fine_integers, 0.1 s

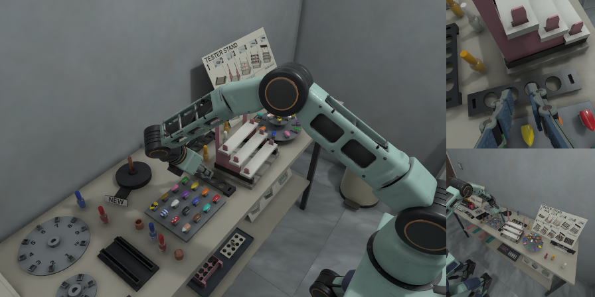R 615 -17 61, -1 -58 -82, -100 1 0, 25. Base. Camera 111 536 796, 46 -60 -65, -79 -61 0
61457,-1663,6131,18586,-18743,5880,2489,0,0,0

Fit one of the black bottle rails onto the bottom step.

61487,-2725,4931,18663,-18823,5782,2487,21,-17,0
